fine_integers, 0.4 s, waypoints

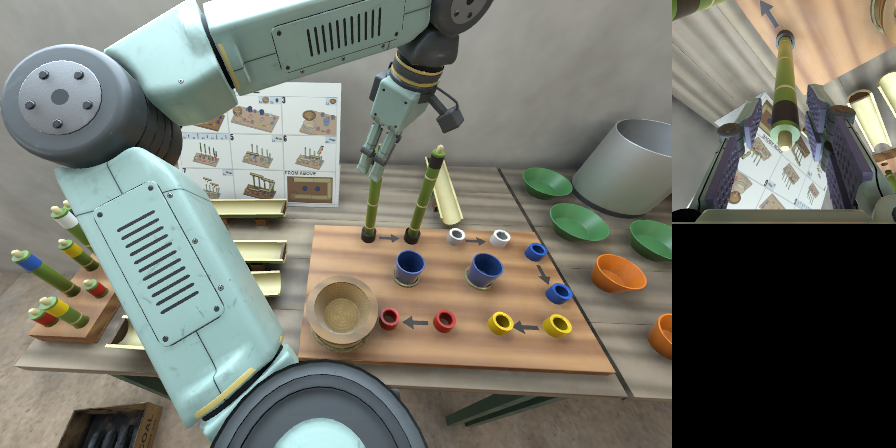R 624 -142 235, 17 15 -97, -70 71 -1, 41. Base. Head -8 48. Camera 234 -11 518, 66 -9 -74, -14 -99 0
62419,-14224,23535,-11145,27048,1135,4054,0,0,0,-1396,8387

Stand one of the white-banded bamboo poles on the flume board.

62620,-13594,29528,-11154,27062,1130,4053,-5,9,2,-1397,8380
